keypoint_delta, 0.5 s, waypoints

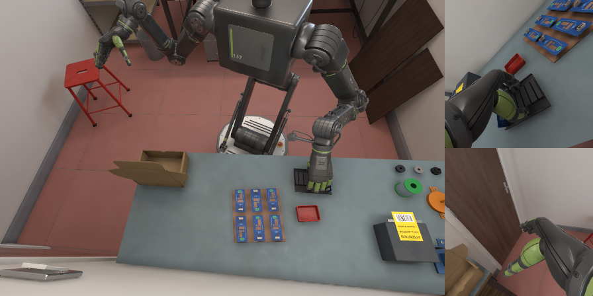R -464 531 660, 2 61 -79, -99 -9 -9, 96, tips 15 -12 123, 21 106 124, 4 106 125, -13 107 122, -28 104 102. L 269 789 262, 5 100 -1, 10 1 99, 45, tips 15 -15 124, 21 -74 125, 4 -75 125, -13 -74 122, -28 -70 109. Base. Camera 813, -7 88 46, 100 8 0

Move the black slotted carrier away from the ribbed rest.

R500500500 L495435489499500486502501516t502473494i500515497m500508498r500504499l500500500 B500500500
